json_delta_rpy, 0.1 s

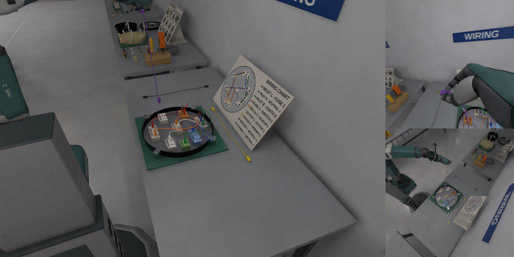R 431 -430 541, 73 -10 -67, -13 -99 0, 1, tips 15 36 124, 16 59 126, 6 44 64. Base. Camera -561 -259 766, 71 -28 -65, -36 -93 0

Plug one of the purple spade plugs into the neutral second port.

{"arm": {"grip": 0.00}, "base": {"forward": -7.0, "left": 0.0, "turn_left": -0.3}}
